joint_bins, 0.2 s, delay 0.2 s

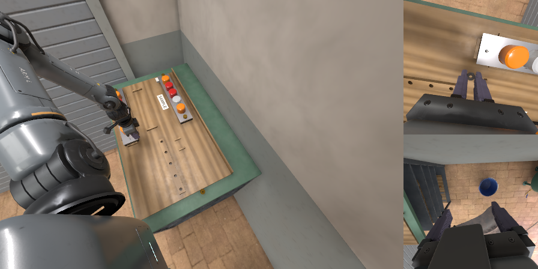R joints -35 132 16 130 -49 9 153, 362 -336 267, 0 0 -100, 0 -100 0, 94. L joints 13 112 -80 115 -22 -1 86, 130 585 107, 0 0 -100, 15 99 0, 19. Torso joints 595. Base. Head 55 61. Camera 197 54 831, 27 40 -87, 82 -57 0

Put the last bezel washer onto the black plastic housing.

128 128 128 128 128 128 128 255 127 129 121 122 135 134 124 37 128 128 128 128 128 128
